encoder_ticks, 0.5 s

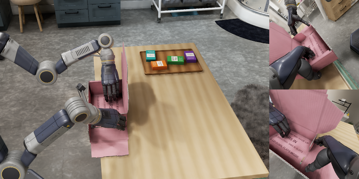R joints 28 38 -32 94 40 -84 17, 554 -128 908, -6 42 -91, 99 14 0, 93, tips 15 -7 124, 20 100 125, 4 101 125, -12 102 122, -28 101 104. L joints -6 54 12 58 27 -109 -84, 572 99 878, 5 3 -100, 4 100 3, 64, tips 16 -7 124, 21 -86 125, 4 -87 125, -12 -87 121, -27 -86 110. Torso joints 533. Base. Camera 524 -1053 1783, 12 79 -61, 99 -14 1
2368,2476,1683,3114,2507,1092,2242,93,15,-7,124,20,100,125,4,101,125,-12,102,122,-28,101,104,1975,2664,2188,2711,2355,808,1088,64,16,-7,124,21,-86,125,4,-87,125,-12,-87,121,-27,-86,110,533,0,0,2048

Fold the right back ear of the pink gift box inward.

2423,2477,1689,3098,2535,1088,2194,94,14,-7,125,22,101,125,4,101,125,-12,102,122,-28,101,104,1972,2655,2179,2707,2341,823,1087,68,15,-7,124,20,-93,125,5,-87,125,-12,-87,121,-28,-89,109,532,0,0,2048
